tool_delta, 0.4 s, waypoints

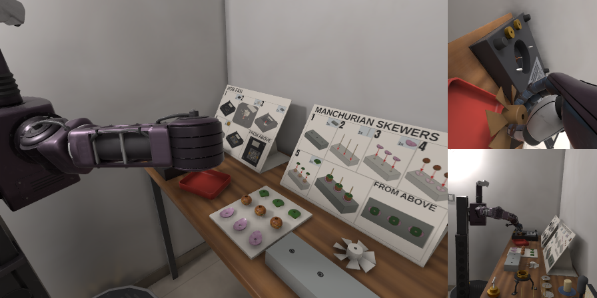R -116 389 724, 38 89 24, -50 -2 86, 24, tips 12 20 104, 20 57 105, 6 58 105, -9 35 47, -18 35 43. Base. Camera 491, -2 44 90, 100 5 0

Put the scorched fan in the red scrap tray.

R509474526500501500485t504526491i498486496m499487495r500500500l500500500 B500500500
